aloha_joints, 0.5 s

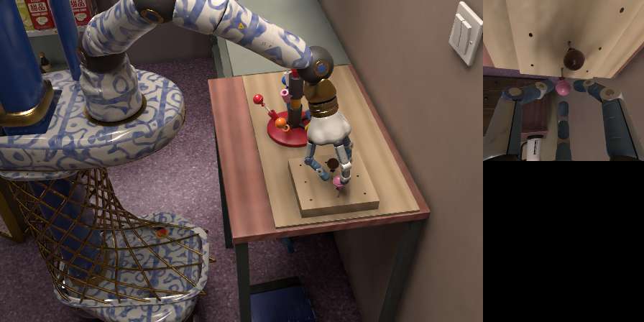R joints 50 46 41 90 -58 47 29, 589 -271 111, 22 -29 -93, 95 -17 27, 37, tips 0 -27 146, 23 13 146, -23 14 146. Torso joints 544. Base. Camera 390 -1074 916, -1 73 -69, 100 -2 -4
[0.875, 0.805, 0.714, 1.575, -1.016, 0.812, 0.499, 0.26, 0.000, -0.027, 0.146, 0.023, 0.013, 0.146, -0.023, 0.014, 0.146, 0.544, 0.000, 0.000, 0.000]

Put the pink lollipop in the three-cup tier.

[0.861, 0.835, 0.690, 1.563, -1.036, 0.792, 0.510, 0.16, 0.000, -0.019, 0.146, 0.016, 0.010, 0.146, -0.016, 0.010, 0.146, 0.544, 0.000, 0.000, 0.000]
